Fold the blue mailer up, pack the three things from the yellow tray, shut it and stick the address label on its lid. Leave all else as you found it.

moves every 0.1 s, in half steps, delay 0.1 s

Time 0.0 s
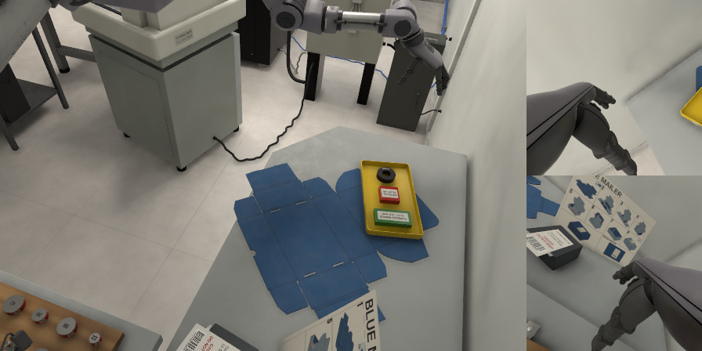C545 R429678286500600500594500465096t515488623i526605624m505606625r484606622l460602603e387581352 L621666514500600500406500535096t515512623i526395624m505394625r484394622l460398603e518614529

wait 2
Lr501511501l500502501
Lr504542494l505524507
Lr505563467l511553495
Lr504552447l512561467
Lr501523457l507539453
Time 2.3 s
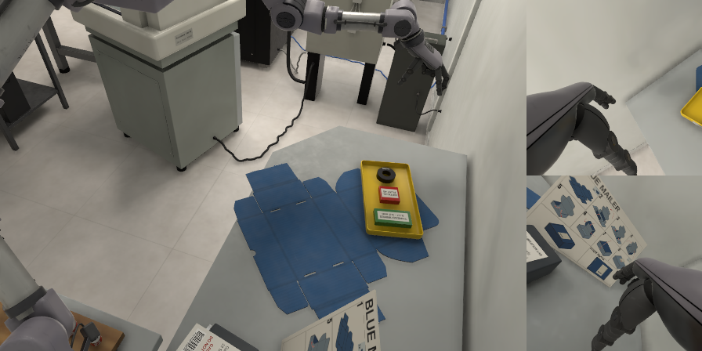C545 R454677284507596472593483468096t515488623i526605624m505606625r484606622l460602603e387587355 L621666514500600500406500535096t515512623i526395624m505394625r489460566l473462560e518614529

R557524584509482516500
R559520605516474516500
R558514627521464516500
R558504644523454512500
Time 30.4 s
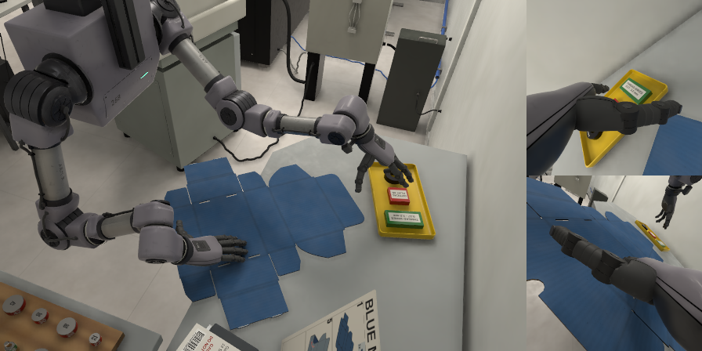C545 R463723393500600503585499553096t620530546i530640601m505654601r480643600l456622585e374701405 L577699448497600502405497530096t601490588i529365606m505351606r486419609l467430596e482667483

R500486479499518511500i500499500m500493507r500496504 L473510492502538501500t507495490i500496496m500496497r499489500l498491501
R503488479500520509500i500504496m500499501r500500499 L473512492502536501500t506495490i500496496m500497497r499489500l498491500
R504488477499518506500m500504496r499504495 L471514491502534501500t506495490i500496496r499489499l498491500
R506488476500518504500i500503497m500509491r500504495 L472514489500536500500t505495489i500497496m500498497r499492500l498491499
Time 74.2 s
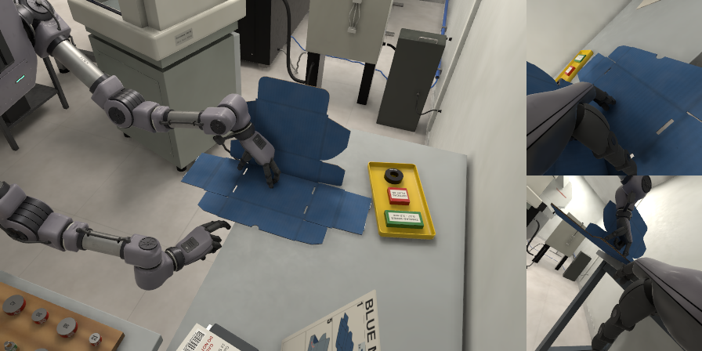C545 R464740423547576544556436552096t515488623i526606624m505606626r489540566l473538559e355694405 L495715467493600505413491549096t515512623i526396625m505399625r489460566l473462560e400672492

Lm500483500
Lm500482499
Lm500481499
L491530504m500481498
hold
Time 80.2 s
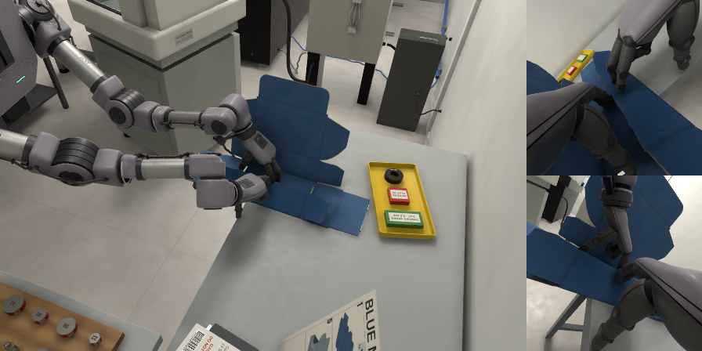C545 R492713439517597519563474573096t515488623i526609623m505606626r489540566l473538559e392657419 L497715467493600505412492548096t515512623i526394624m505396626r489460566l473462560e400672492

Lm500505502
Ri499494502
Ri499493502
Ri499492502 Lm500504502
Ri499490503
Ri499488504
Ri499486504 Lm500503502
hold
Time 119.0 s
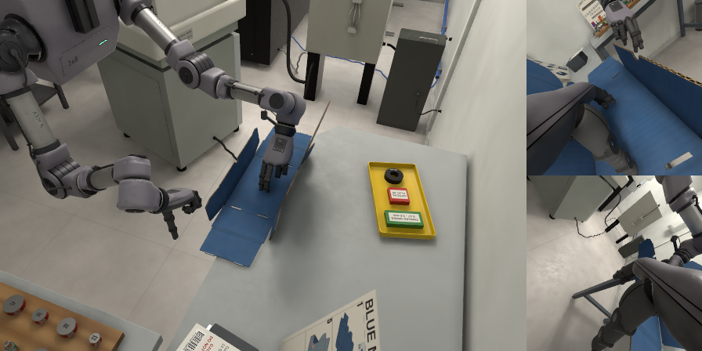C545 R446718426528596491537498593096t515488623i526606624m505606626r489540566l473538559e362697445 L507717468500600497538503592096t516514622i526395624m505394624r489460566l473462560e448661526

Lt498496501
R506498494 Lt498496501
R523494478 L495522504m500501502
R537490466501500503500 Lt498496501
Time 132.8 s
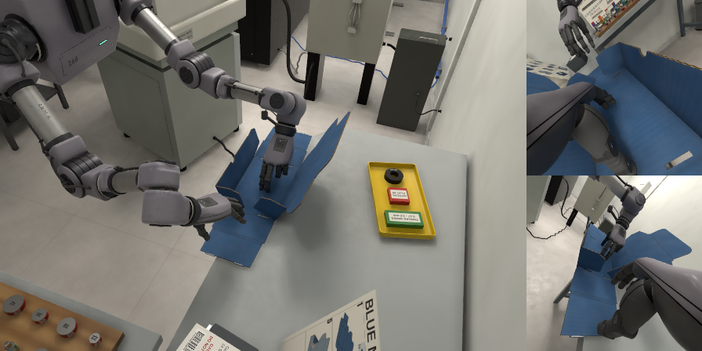C545 R473696405517598504565486574067t515507624i524589625m505591625r485591622l464586610e390675428 L507717467500600496538503592096t515512622i526395624m505394625r489460566l473462560e449660526

R558486577490478506500t500505500i499489500m500489500r501489500l501493499
R559484580488476505500t500503500i500495500m500495500r501494500l500498499
R556486576488476505500t500503500i500496500m500495500r500495500l500498500
R555490574491478504500t500503500m500496500r500496500l501497500
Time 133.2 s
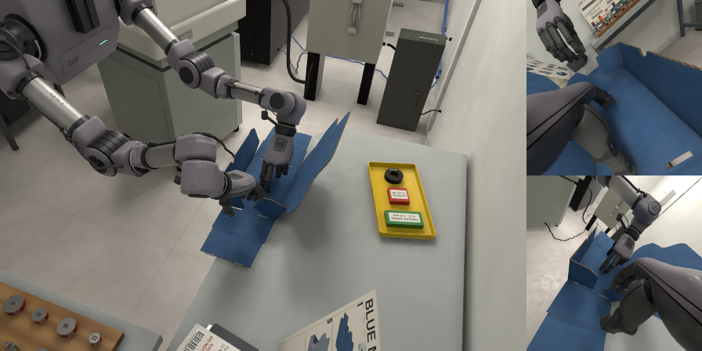C545 R486692420513599499551494586047t515515624i523576625m505578625r486578622l465578609e405667440 L507717468500600497538503592096t515512622i526395624m505394625r489460566l473462560e449660526

R539518549494486503500t500499500i500500501m500499500
R522548521497492501500t500507500i500496500m500499500
R511568506t500501500i500499500m500499500
R507570499498500499500t500504500i500497500
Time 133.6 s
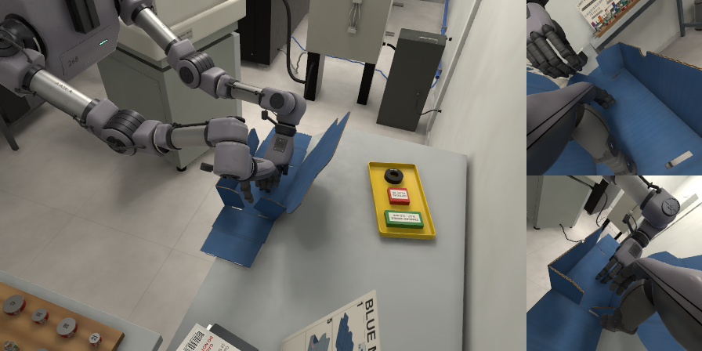C545 R495696431511599496540500592043t515517624i523575626m505576625r487575622l466575609e414658447 L507717468500600497538503592096t515512622i526395624m505394625r489460566l473462560e448660526

R504560497t500499500i500501500
R502544496
R499524497
hold
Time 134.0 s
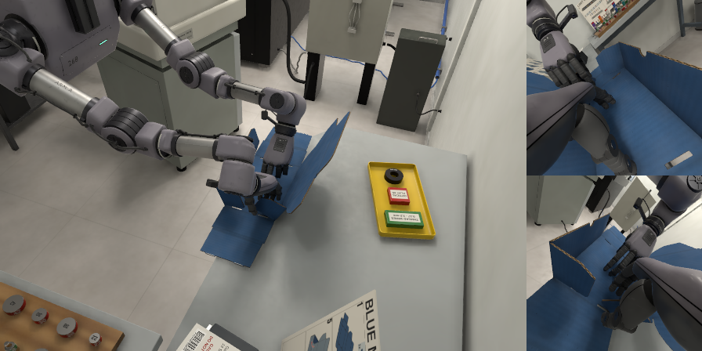C545 R497708430511599495539500592039t515520624i523574625m505574625r487575622l466575609e415656446 L507717468500600497538503592096t515512622i526395624m505394625r489460566l473462560e449660526

hold
R497502501
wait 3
Rt500501500i500499500m500499500r500498500l500499500
Rt500504500i500495500m500496500r500495500l501496500
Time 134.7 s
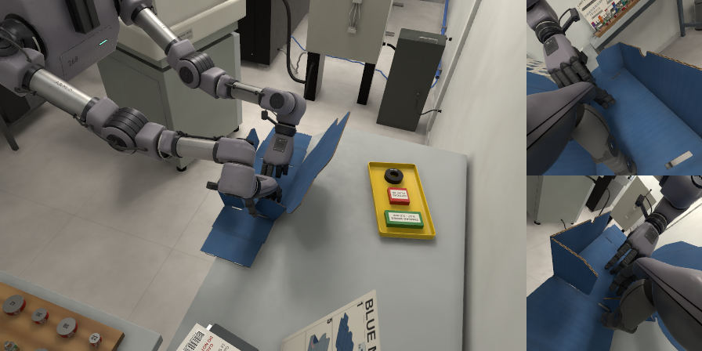C545 R497709430511599495539500592040t515519624i523574625m505574625r487574622l466575609e415656446 L507717468500600497538503592096t515512622i526395624m505394625r489460566l473462560e449660526

Rt500505500m500495500r501494500l501495500
Ri500495500m500495500r501494500l501495500
Rt500504500i500495500m500495500r501494500l501495500
Rt500504500i500495500m500495500r501494500l501495500
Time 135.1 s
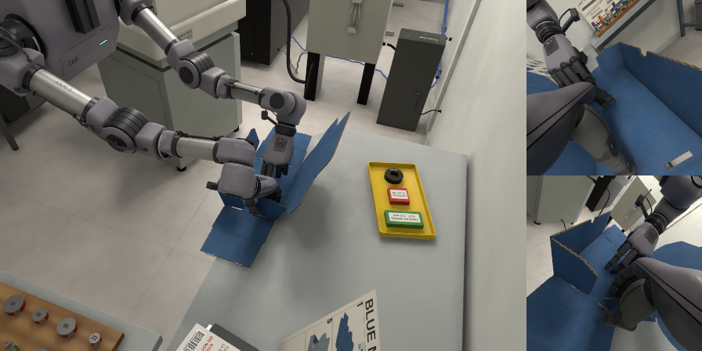C545 R497709430511599495539500592030t515524624i522569625m505569625r487568622l467570609e415656446 L507717468500600497538503592096t515512622i526395624m505394625r489460566l473462560e449660526

Rt500504500i500495500m500495500r501494500l501495500
Rt500504500i500495500m500495500r501494500l501495500
Rt500504500i500495500m500495500r501494500l501495500 Lm500509502
Rt500504500i499495500m500495500r501494500l501495500
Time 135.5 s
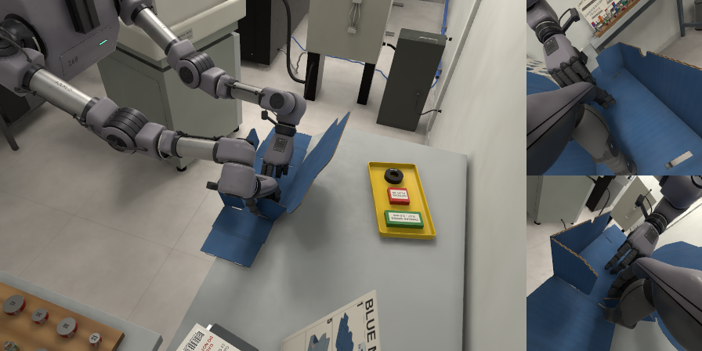C545 R497709430511599495539500592019t515528624i522563625m505563625r488560622l469563609e415656446 L507717468500600497538503592096t515512622i526395624m505394625r489460566l473462560e449660526

Rt500504500i499495500m500495500r501494499l501495500
Rt500505500i499494500m500495500r501494499l501495500
Rt500505500i499494500m500495500l501494500
Rt500505500i499494500m500495500r500497500l501494500
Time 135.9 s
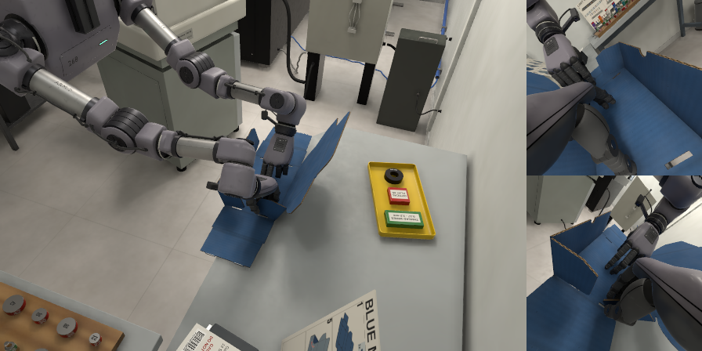C545 R497709430511599495539500592008t515533624i521556626m505557625r489553621l470557610e415656446 L507717468500600497538503592096t515512622i526395624m505394625r489460566l473462560e449660526

Rt499500500m500495500r500501500
Rt501508497i500495498m500499499r500499499l501496500
Rt502519492i499491495m500497497r500497499l500497499
Rt503529487i499487493m500495496r500496499l500496499
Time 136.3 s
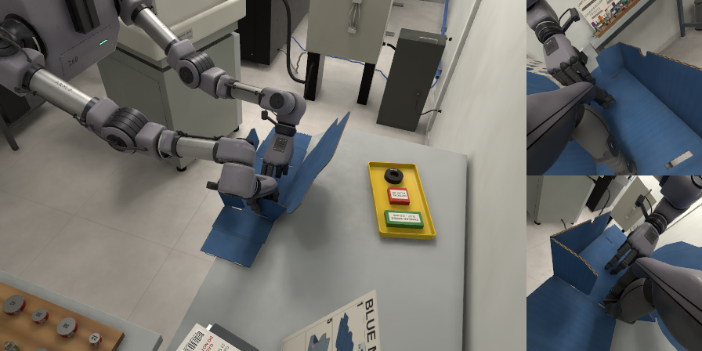C545 R497709430511599495539500592001t515536624i521550625m505553625r489553621l471553610e415656446 L507717468500600497538503592096t515512622i526395624m505394625r489460566l473462560e449660526

Rr500496498l501495498
Ri499486494r500495498l500496499
Rt504525489i499486493m500494497
Rl500496499
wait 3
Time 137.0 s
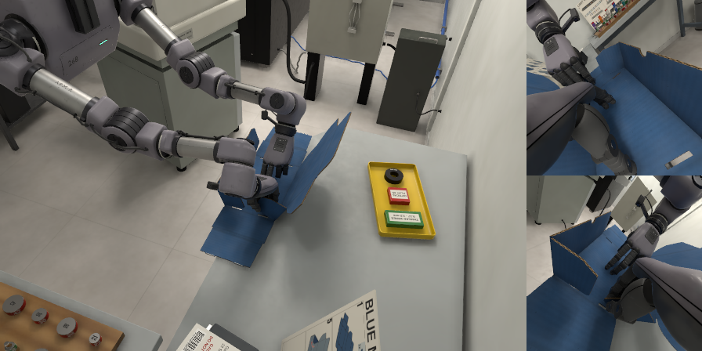C545 R497710431512599495539500592000t515539623i521551624m505552624r489552622l471553610e415656446 L507717468500600497538503592096t515512622i526395624m505394625r489460566l473462560e448660526

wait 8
Rt505524489m500506500r499506500l499505500
hold
Rm500506500
Rt504522490i499484492m500512504r499506499l499505500
Ri499483492m500512504r499507500l498507501
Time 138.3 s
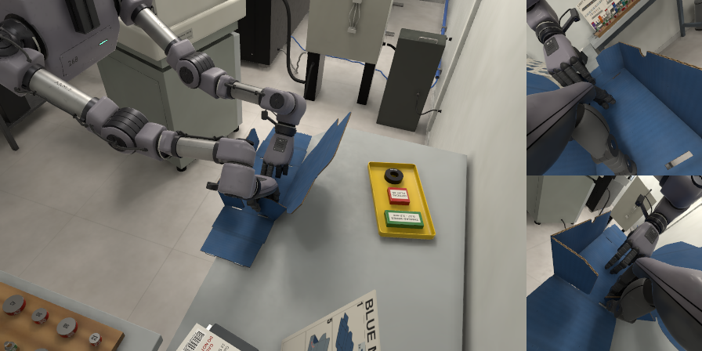C545 R497710430511599495540500592000t515541623i521552625m505558624r488558622l470557610e415656446 L507717467500600497538503592096t515512622i526395624m505394625r489460566l473462560e449660526

Rm500512504r499508501l498508501
Rm500512503r499510502l499505501
Rm500512502r499510501
Rm500511501r499509501
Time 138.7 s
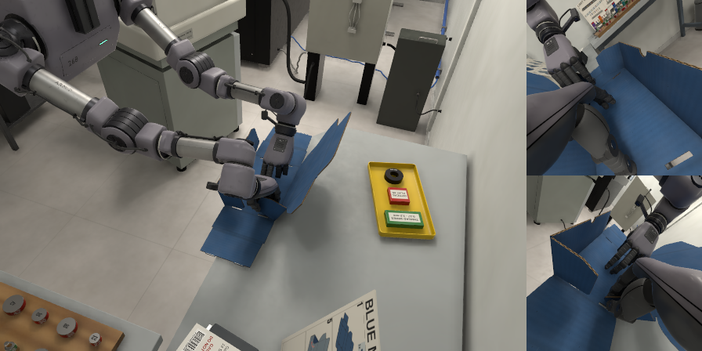C545 R497710430511599495540500592008t515541623i521552625m505575629r487569623l468565611e415656446 L507717467500600497538503592096t515512622i526395624m505394625r489460566l473462560e449660526

hold
hold
hold
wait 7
R494506503495500504500
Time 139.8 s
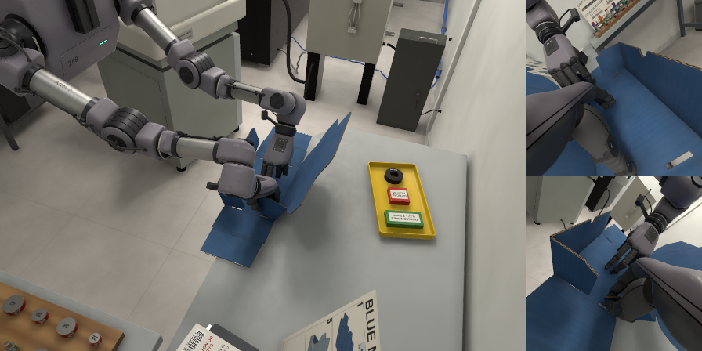C545 R497710430511599495540500592012t515541623i521552625m505583630r487576623l468566611e415656446 L507717467500600497538503592096t515512622i526395624m505394625r489460566l473462560e449660526

R492512507492502507500
R489518512488502509500
R487522511485500510500
R490522510488500509500
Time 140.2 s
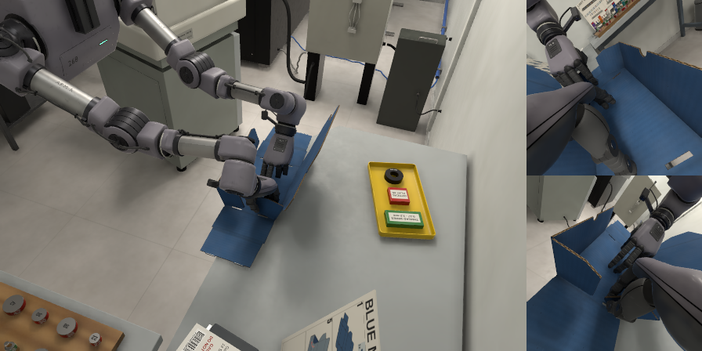C545 R496712431507599489541507591012t515541623i521553625m505583630r487576623l468566611e415658449 L507717467500600497538503592096t515512622i526395624m505394625r489460566l473462560e449660526

R489522508491500509500
R492524507
R491526504498500504500m500510499r500505499
R490526501m500513501
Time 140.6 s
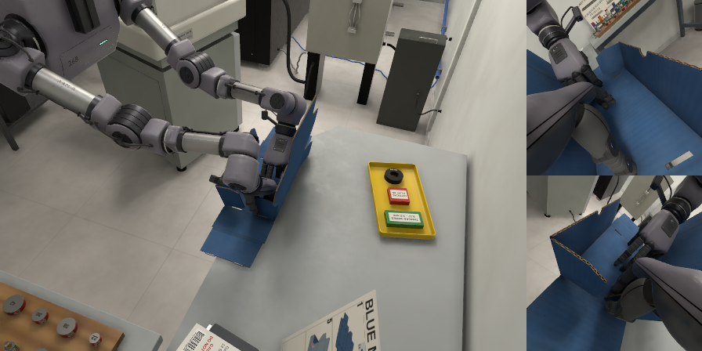C545 R495714432503599483540514590012t516541623i521553625m505581629r487576623l468566611e416658452 L507717467500600497538503592096t515512622i526395624m505394625r489460566l473462560e448660526

Rm500513501
Rm500513501
R489524503
hold
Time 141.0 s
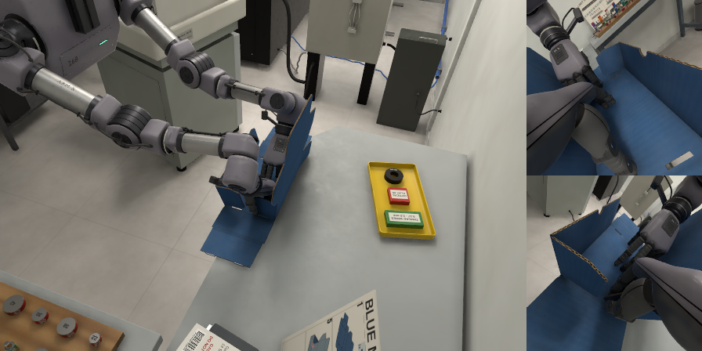C545 R495715432503599483541514590012t516541623i521553625m505583627r486581622l468566611e415658452 L507717467500600497538503592096t515512622i526395624m505394625r489460566l473462560e449660526

hold
hold
Lm500508503
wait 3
Lm500507502
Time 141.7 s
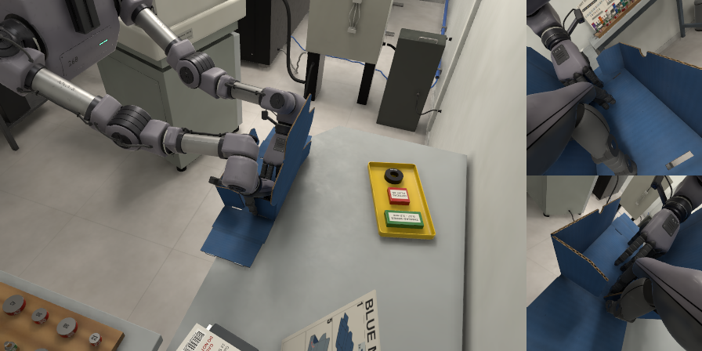C545 R495715432504599483541514590012t516541623i521553625m505583626r486581622l468566611e415658452 L507717467500600496538504592096t515512622i526395624m505395626r489460566l473462560e449660526

Lt499495501
hold
hold
Lm500507501
hold
Lm500506501
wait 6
Lm500506502
hold
hold
hold
hold
L497488514
L499454522504496502500m500505502
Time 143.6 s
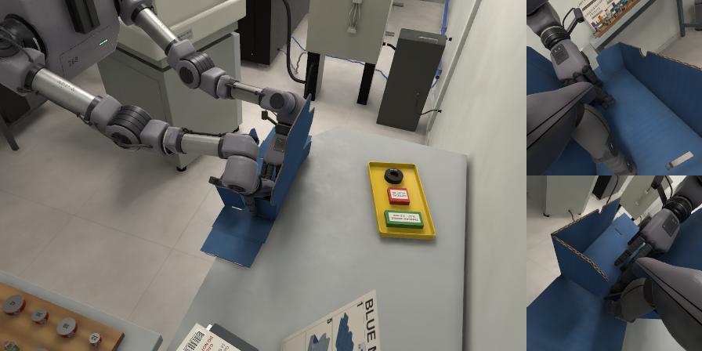C545 R495715432504599483541514590012t516541623i521553625m505583626r486581622l468566611e415658452 L507717467500600497538503592096t515512622i526395624m505394625r489460566l473462560e448660526

L505426521t500501501m500499500
L507418520t500503500m500495498
L505420521t501503500
L505424521m500497499
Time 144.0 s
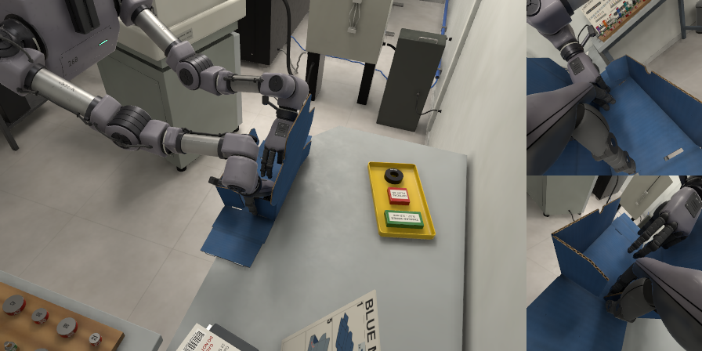C545 R495715432504599483541514590013t516541623i521553625m505584626r486581622l468566611e415658452 L508703471500600498537502593096t514510623i526395624m505397626r489460566l473462560e448662527

L502454513
L499488506
hold
hold
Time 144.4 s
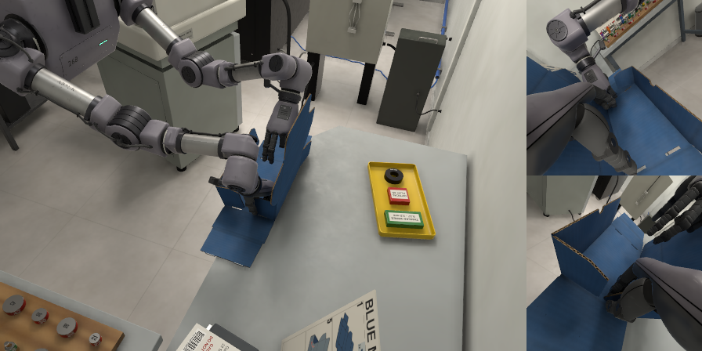C545 R495715432504599483541514590013t516541623i521553625m505584626r486581622l468566611e415658452 L509692473500600498537502593096t515512623i526395624m505394625r489460566l473462560e450660527

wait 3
L497504505
L496504507
hold
hold
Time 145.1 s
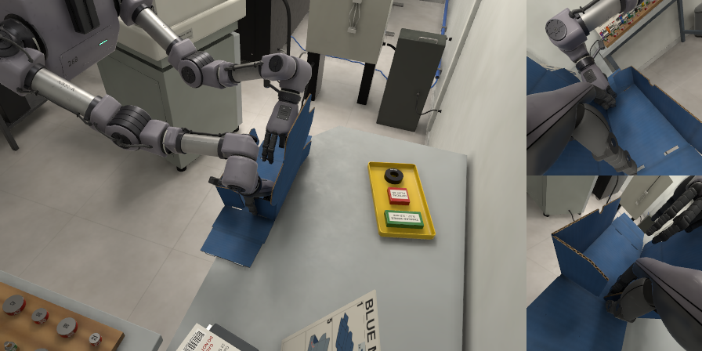C545 R495715432504599483541514590013t516541623i521553625m505584626r486581622l468566611e415658452 L509693474499600498537502593096t515512623i526395624m505394625r489460566l473462560e450661528

hold
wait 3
L481500531489494496500t500498501i500502501m500502500
L463496560476488494500t500501500i500499500m500499500
L449500581476490494500m500499500
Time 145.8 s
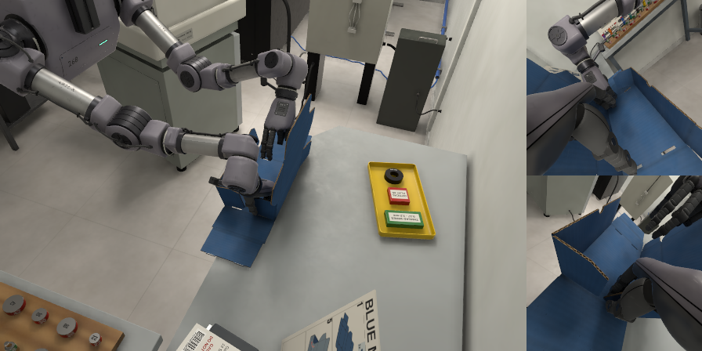C545 R495715432504599483541514590013t516541623i521553625m505584626r486581622l468566611e415658452 L507692478502600492534507594096t515511623i526396625m505395625r489460566l473462560e447666530

L443500592480494491500
L437504595484500487500
L432506595489506487500
L430506591495510488500
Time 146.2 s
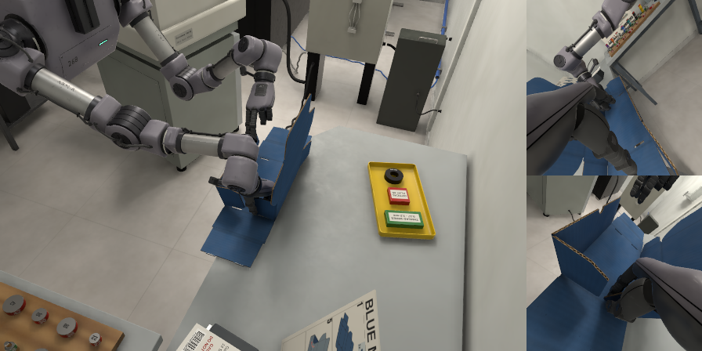C545 R495715432504599483541514590013t516541623i521553625m505584626r486581622l468566611e415658452 L495692496512597477532518593096t515512623i526394624m505394625r489460566l473462560e435687548

L427508592500514488500
L429516589503520486500
L436524588508522486500
L466540575510512490500
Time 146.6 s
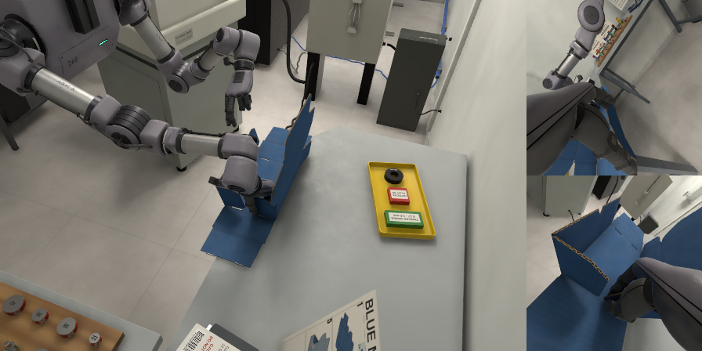C545 R495715432504599483541514590013t516541623i521553625m505584626r486581622l468566611e415658452 L480694516520595476545513588096t515512623i526394624m505394625r489460566l473462560e426696573

L510558553511498492500
L530564523512486495500
L534560496510480499500
L527554485504484500500
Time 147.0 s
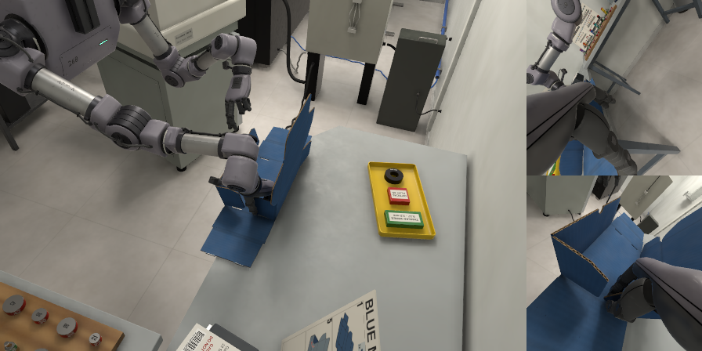C545 R495715432504599483541514590013t516541623i521553625m505584626r486581622l468566611e415658452 L483706524526595484542504591096t515512623i526394624m505394625r489460566l473462560e420697584

L516554491
L516548500
L522538501502500501500
L534516500
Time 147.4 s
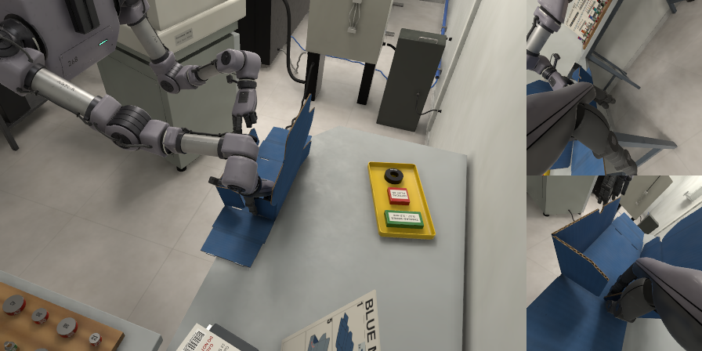C545 R495715432504599483541514590013t516541623i521553625m505584626r486581622l468566611e415658452 L488717522526596487537503593096t515512623i526394624m505394625r489460566l473462560e417699577

L545496502501500503500
L553484504503500504500
L555482503503500504500
L554488493503498506500
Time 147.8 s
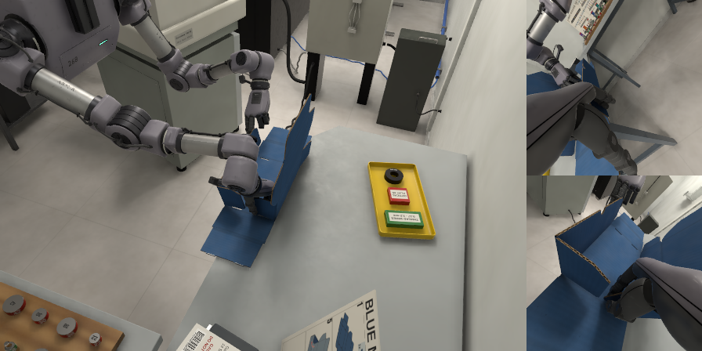C545 R495715432504599483541514590013t516541623i521553625m505584626r486581622l468566611e415658452 L499716522524596488537503593096t515512623i526394624m505394625r489460566l473462560e426695575

L553496481504498514500
L551498462504500523500
L543496446502502526500
L532490433496502528500
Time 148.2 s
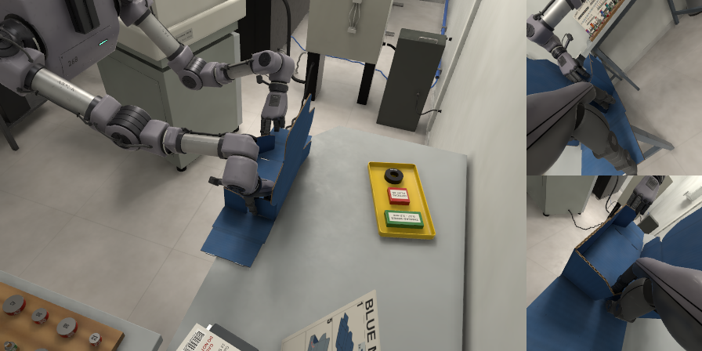C545 R495715432504598483541514590013t516541623i521553625m505584626r486581622l468566611e415658452 L510715516511599490537505593096t515512623i526394624m505394625r489460566l473462560e440687565

L519488428493500526500
L494486433492498519500
L469482440491496509500
L452486455495492502500
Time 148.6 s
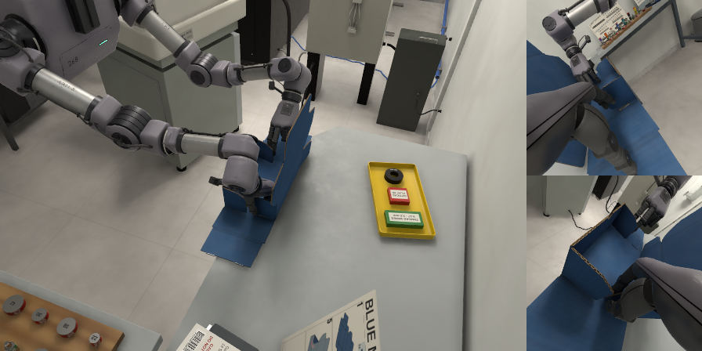C545 R495715432504599483541514590013t516541623i521553625m505584626r486581622l468566611e415658452 L511711500494599485536516592096t515512623i526396625m505394625r489460566l473462560e450676552

L444494474497486501500
L440502490500480500500
L438506500500478500500i500498499
L457506504499484502500
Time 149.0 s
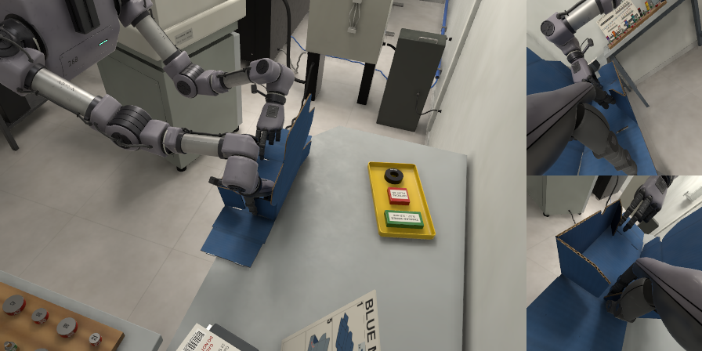C545 R495715432504599483541514590013t516541623i521553625m505584626r486581622l468566611e415658452 L499710494496598483524518595096t515512623i526395625m505394625r489460566l473462560e438685550

L480504503i500498499
hold
hold
L516500504500508500500
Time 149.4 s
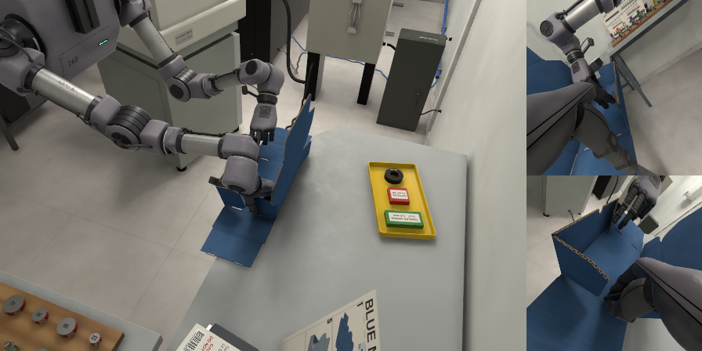C545 R495715432504599483541514590013t516541623i521553625m505584626r486581622l468566611e415658452 L496710494497598482519519596096t515512623i526394624m505394625r489460566l473462560e432689550

L541498504500518500500i500501500
L559498516500520500500i500501500
L564502533500516500500i500502501
L550504559500498500500i500500501
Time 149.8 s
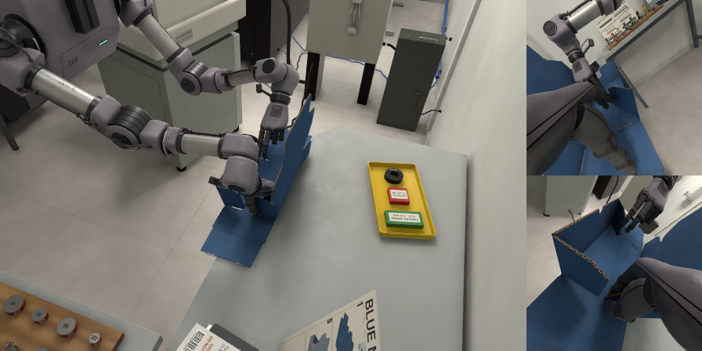C545 R495715432504599483541514590013t516541623i521553625m505584626r486581622l468566611e415658452 L506710496494598482530519594096t515512623i526395624m505394625r489460566l473462560e442683551

L533504582501476498500
L523506579503464499500
L525502555502462501500
L530500537502462501500
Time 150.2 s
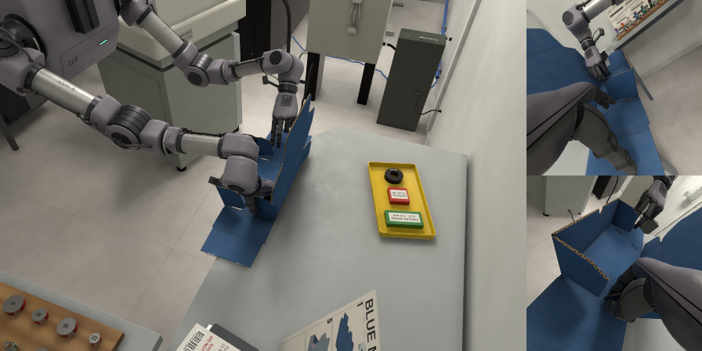C545 R495715432504599483541514590013t516541623i521553625m505584626r486581622l468566611e415658452 L514710510498598482513518598096t515512623i526396625m505394625r489460566l473462560e446682562

L530502528503462499500
L530500523503462499500i500498499
L531500522503462499500
L532500520503462499500
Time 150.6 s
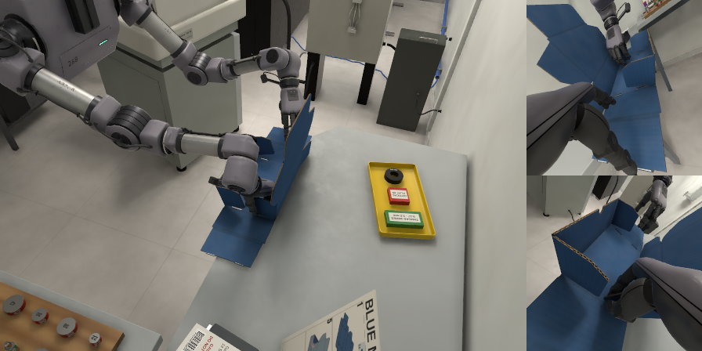C545 R495715432504599483541514590013t516541623i521553625m505584626r486581622l468566611e415658452 L522710516502599484484516597096t515512623i526397625m505394625r489460566l473462560e444684568

L533500516503464499500
L534500505503462499500
L535502490502462501500
L535504478500464500500
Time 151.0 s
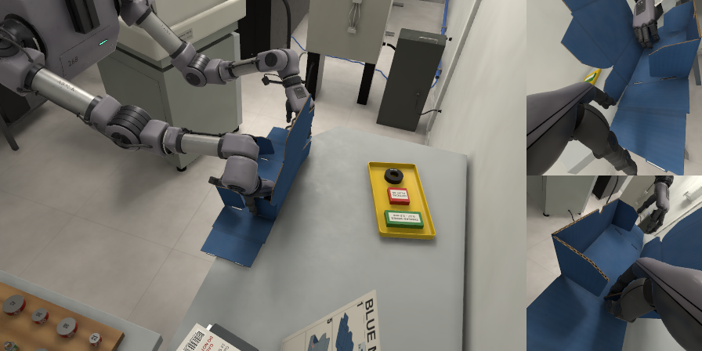C545 R495715432504599483541514590013t516541623i521553625m505584626r486581622l468566611e415658452 L530710518506599487457515589096t515512623i526398626m505394625r489460566l473462560e443685567

L537504474501464498500
L529502463501474498500
L517502443
L496502441
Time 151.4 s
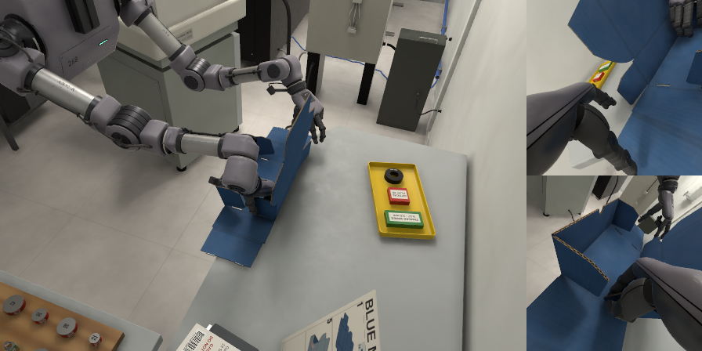C545 R495715432504599483541514590013t516541623i521553625m505584626r486581622l468566611e415658452 L538710510509599488438515577096t515512623i526398626m505394625r489460566l473462560e443683557

L471504452
L469504474
L484504491
Li501495498
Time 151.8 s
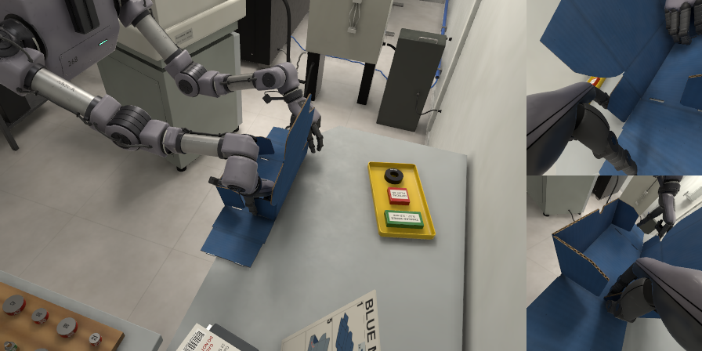C545 R495715432504599483541514590013t516541623i521553625m505584626r486581622l468566611e415658452 L534711501510599488438515577096t515512623i526398626m505394625r489460566l473462560e440683549

Li501494498
hold
Li501494498
Li500499500
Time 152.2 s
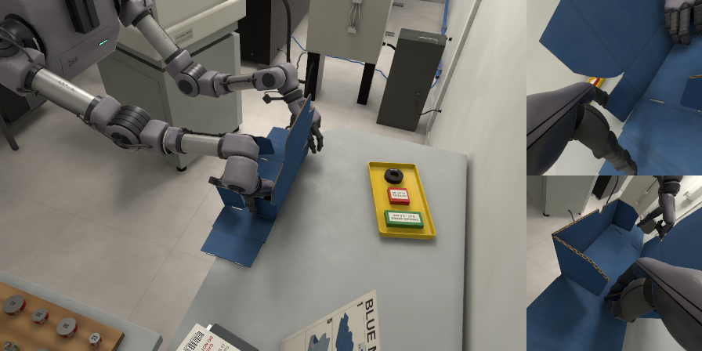C545 R495715432504599483541514590013t516541623i521553625m505584626r486581622l468566611e415658452 L534711501509599488438515577096t515512623i526393624m505394625r489460566l473462560e440683549

hold
L484500509502498501500i500502501
L462500520504498502500
L446504523506506506500
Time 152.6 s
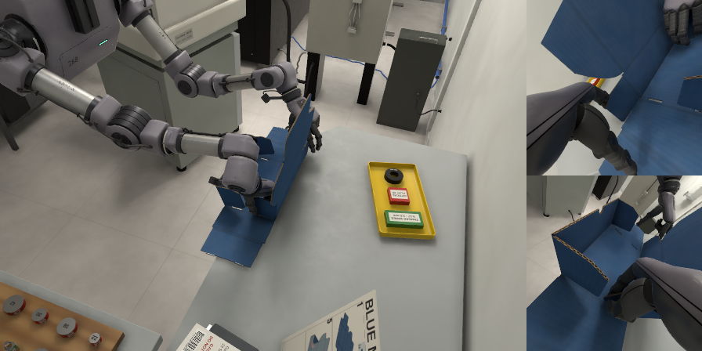C545 R495715432504599483541514590013t516541623i521553625m505584626r486581622l468566611e415658452 L532710502509599489438514577096t515512623i526393624m505394625r489460566l473462560e439684549

L447504521506514506500
L450506512506522506500i500502501
L448510499506532506500
L451512478505530503500
